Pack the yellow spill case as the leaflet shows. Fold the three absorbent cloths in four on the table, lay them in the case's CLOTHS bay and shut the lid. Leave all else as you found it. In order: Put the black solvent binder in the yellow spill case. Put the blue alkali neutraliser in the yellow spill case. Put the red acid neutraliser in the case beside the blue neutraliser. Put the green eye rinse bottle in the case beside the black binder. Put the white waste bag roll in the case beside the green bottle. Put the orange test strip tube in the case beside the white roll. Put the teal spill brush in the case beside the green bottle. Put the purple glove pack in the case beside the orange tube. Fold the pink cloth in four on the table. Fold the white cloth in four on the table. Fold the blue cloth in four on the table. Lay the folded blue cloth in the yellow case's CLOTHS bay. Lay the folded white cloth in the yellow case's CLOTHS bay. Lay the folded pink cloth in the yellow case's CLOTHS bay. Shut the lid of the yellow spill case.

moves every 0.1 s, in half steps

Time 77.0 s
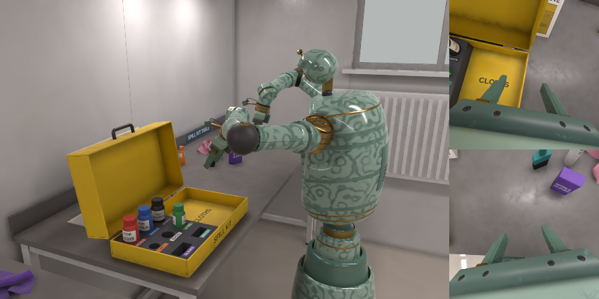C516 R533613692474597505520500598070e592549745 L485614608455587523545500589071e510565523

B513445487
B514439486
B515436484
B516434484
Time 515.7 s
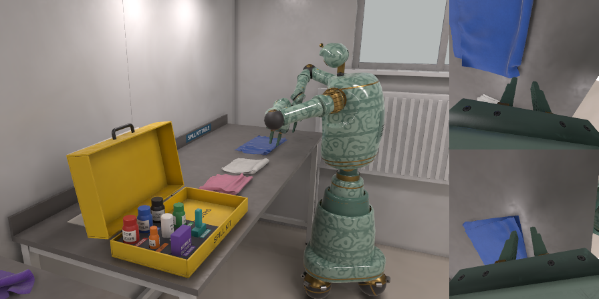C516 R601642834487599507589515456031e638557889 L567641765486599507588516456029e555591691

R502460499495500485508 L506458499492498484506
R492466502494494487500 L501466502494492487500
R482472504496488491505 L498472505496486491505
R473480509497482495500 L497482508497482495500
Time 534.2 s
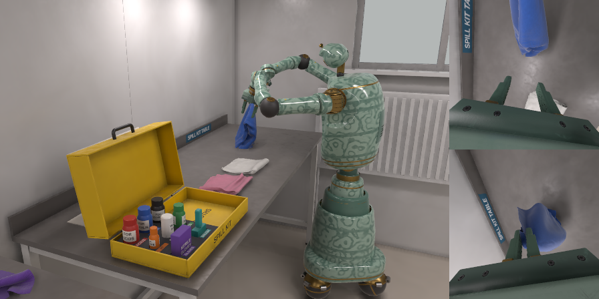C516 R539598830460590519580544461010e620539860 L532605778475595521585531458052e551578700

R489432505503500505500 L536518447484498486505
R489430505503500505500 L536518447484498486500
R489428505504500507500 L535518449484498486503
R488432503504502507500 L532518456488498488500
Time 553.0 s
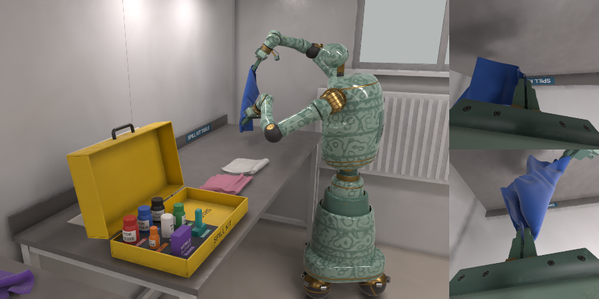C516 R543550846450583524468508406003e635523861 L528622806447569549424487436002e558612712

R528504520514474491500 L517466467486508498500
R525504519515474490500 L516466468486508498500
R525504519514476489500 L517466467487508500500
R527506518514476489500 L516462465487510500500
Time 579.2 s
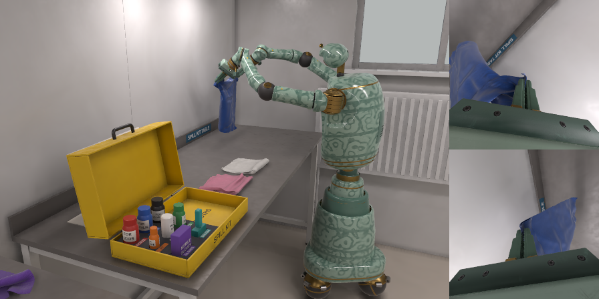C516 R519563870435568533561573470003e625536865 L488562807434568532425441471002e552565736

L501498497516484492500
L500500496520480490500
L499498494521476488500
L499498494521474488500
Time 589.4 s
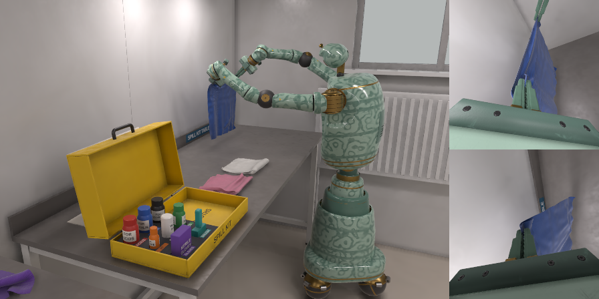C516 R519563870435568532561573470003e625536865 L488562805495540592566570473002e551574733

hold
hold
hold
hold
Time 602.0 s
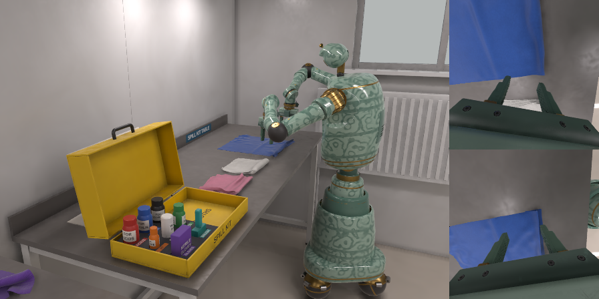C516 R594639832495600502590505456066e634555886 L556639764494600504564507424061e560606691

R461500517499502498500 L470498526493472495500
R453502518498502496503 L464502531498472496505
R445506520498502496500 L461506535498472496500
R442508522498502496500 L458508536498472496503
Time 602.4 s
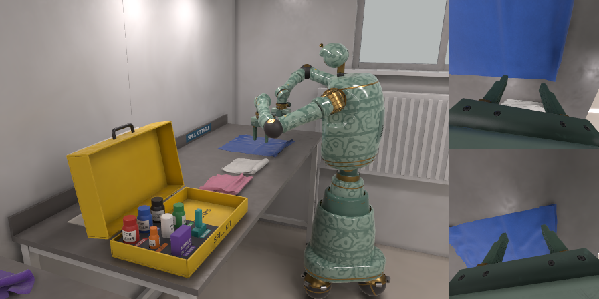C516 R584640836498600501589502454069e631557884 L548640771498600500579502439068e556604700

R446508522498504496500 L461508535501474497500
R455506517 L468508529502478499500
R468504511500502500500 L477504520500486500500
R478504509 L483502515500490500500
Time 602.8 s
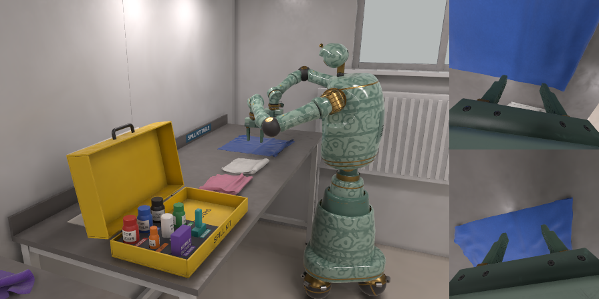C516 R575642840500600500588500453069e627559881 L541641776500600499587500451068e555603707

R487502506 L491500509
hold
hold
hold
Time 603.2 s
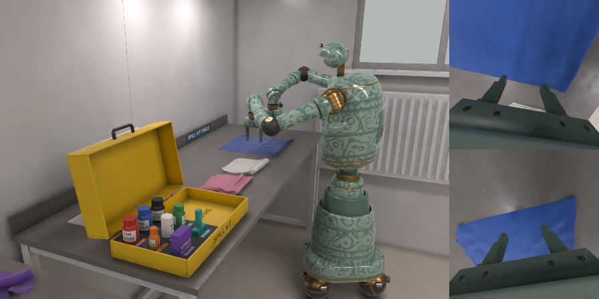C516 R574642840500600500588500453069e627560881 L541641777500600500588500452068e555603708

R500506500 L500508500
R501516502 L500518500e508522503
R501526502 L499526498
R501532502 L499532498
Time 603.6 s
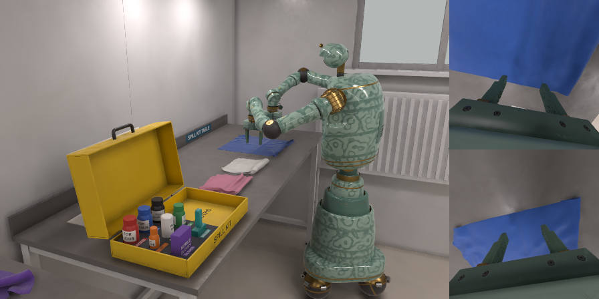C516 R573646841500600501588500453069e626562881 L540646777500600500588500452068e556607709

R501536502 L497536499
R499536503498500501500 L497538499502498499500
R501534502 L497536499
R501528502 L500528500500500500500
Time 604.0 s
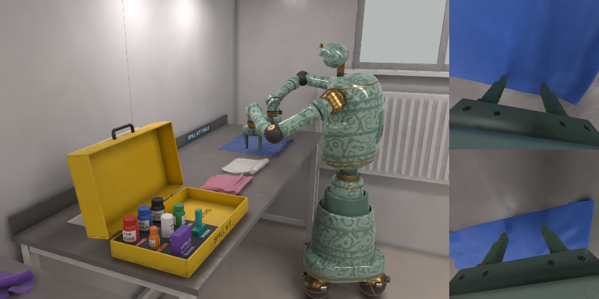C516 R573654841500600500588500453069e625567881 L539654777500600500588500453068e559613709

R501520502 L500520500
R500514500 L499514498
L499508498
hold
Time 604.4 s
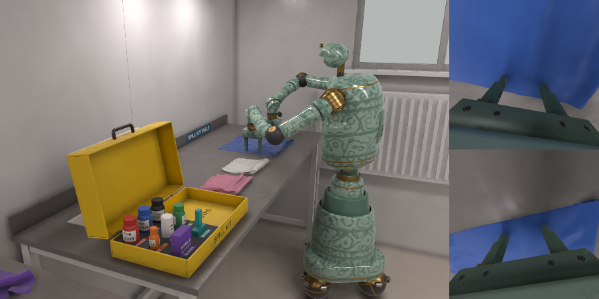C516 R573657841500600500588500453069e625569881 L539657777500600500588500453068e560615709

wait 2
R500500500
R500502500 L500502500
R502504499 L500504500
R502504499 L502504499
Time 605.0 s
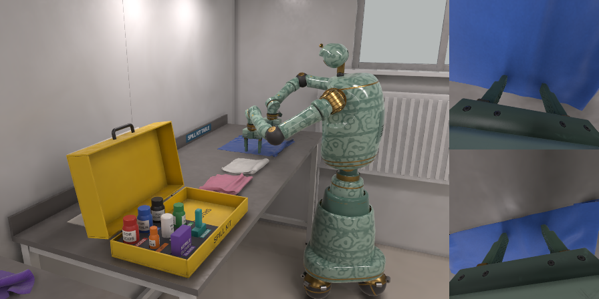C516 R573657841500600500588500453069e625569881 L539657777500600500588500453068e560615709

R502504499 L502504499
R500504500 L502504499
R500506500 L500504500
L500506500
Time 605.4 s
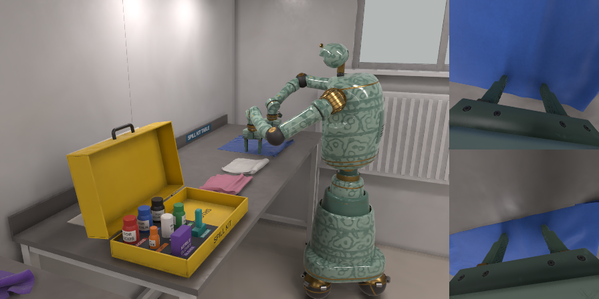C516 R573658841500600500588500453069e624570880 L539658777500600500588500453068e560616709

R502504499
R500506500 L502504499
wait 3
R500504500
hold
hold
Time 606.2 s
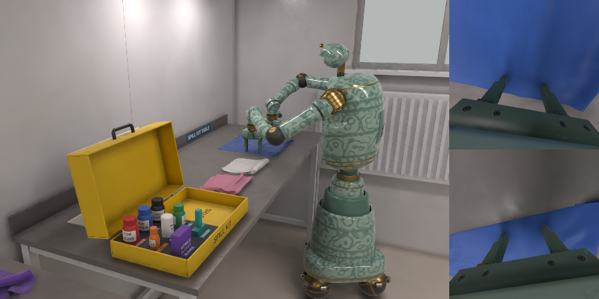C516 R573658841500600500588500453069e624570880 L539658777500600500588500453068e560616709

R500504500500500500497 L500504500500500500497
R498504501500500500493 L498504501500500500493
hold
R499504503500500500496 L498504501499500498496
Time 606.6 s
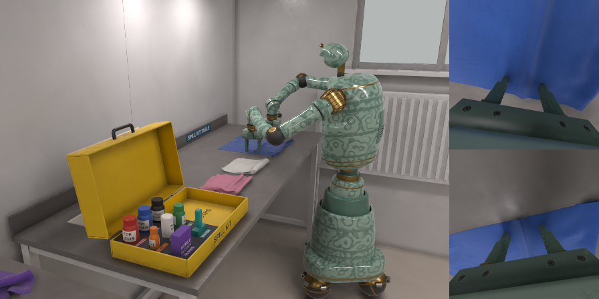C516 R573658841500600500588500453062e624570880 L539658777500600500588501453061e560616709

R497504504
R497504504500500500496 L499504503500500500496
R498504501 L497504504
R498504501500500500496 L498504501502500499496
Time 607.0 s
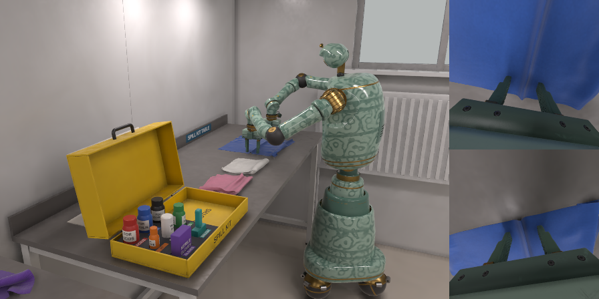C516 R573658842500600500588500453054e624570880 L539658777500600500588500453053e560615709

R496504502 L498504501
R496504502500500500495 L498504501499500498495
L496504502
R498504501500500500496 L498504501500500500496
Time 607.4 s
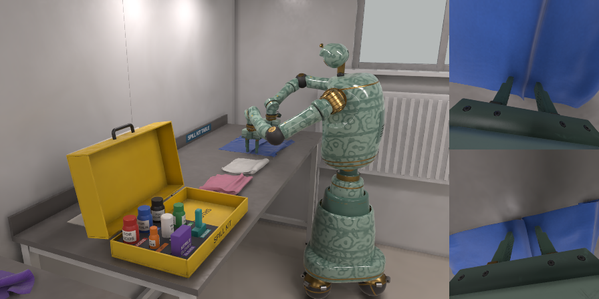C516 R572658842500600500588500453045e624570880 L538658778500600500588500453044e560615710

R498504501 L498504501
R498504501500500500496 L498504501500500500496
R496504502
R496504502500500500496 L498504501500500500496
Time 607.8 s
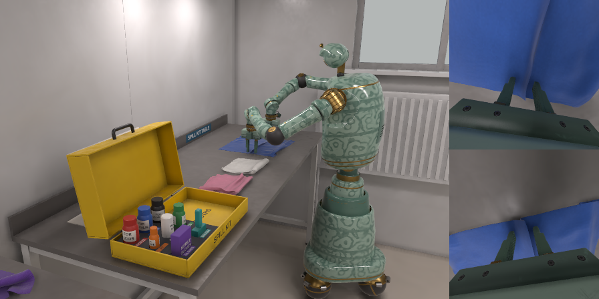C516 R571658842500600500588500453037e624570880 L538658778500600500588500453036e560615710

L496504502
R498504501500500500495 L496504502499500498496
hold
R498504501498500501496 L498504501500500500495
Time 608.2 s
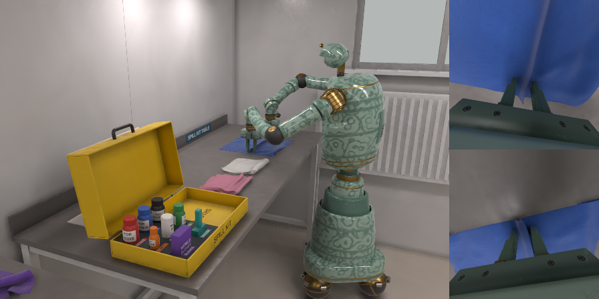C516 R571658842501600500588500453028e623570879 L537658778500600500588500453028e560615711

R496504502 L498504501
R497504504500500500496 L498504501500500500496
hold
R498504501500500500496 L498504501500500500496
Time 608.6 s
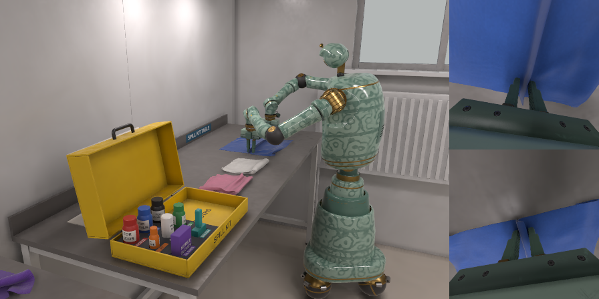C516 R570658843500600500588500453020e623571879 L537658778500600500588500453019e560615711

R498504501 L496504502
R498504501500500500492 L496504502500498500492
R498504501500500500492 L498504501500498500492
R498504501500500500495 L498504501499500498495
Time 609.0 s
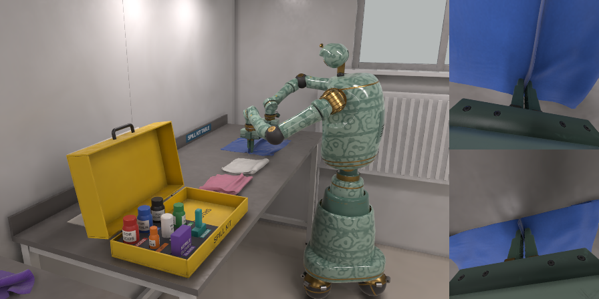C516 R570658843500600500588500453006e623571879 L536658779499600500588501453004e560615711

hold
hold
hold
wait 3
R498490501501500502500 L500490500503500501500
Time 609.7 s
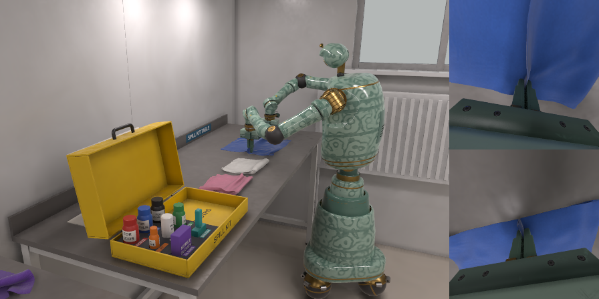C516 R570658843500600500588500453002e623571879 L536658779500600500588500453002e560615712

R496476502502500504500 L498476501504500503500
R498458501502500504500 L498458501502500504500
R498446501502500504500 L498446501502500504500
R497440504503500505500 L496440502503500505500
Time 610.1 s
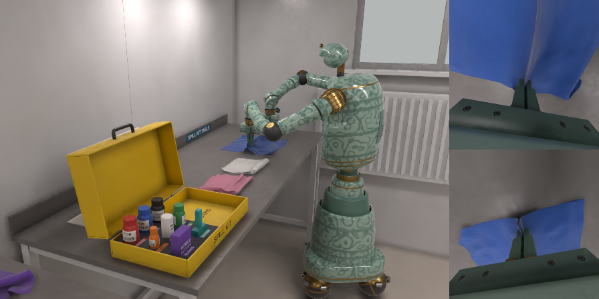C516 R569649843497600501588503453002e625566880 L535648779497600502588504453002e557610710

R496440502503498505500 L497440504503498505500
R496438502503498505500 L496438502503498505500e487466500
R496436502503500505500 L498436501503500505500e487466500
R496436502503500505500 L498438501503500505500
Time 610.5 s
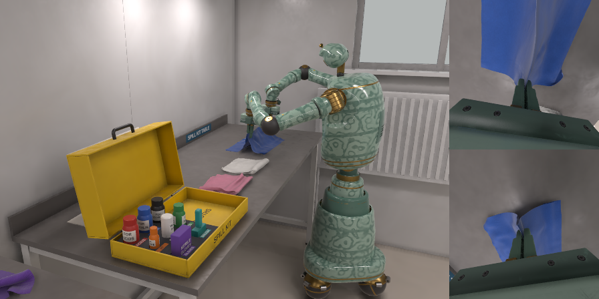C516 R568635844492600503588508453002e628557881 L535635780493600504588508454002e554603710

R497436504504500505500 L497438504503500505500
R495436504503500505500 L495436504503498505500
R493438504503498505500 L495436503503498505500
R489438505504498507500 L493438504504500507500
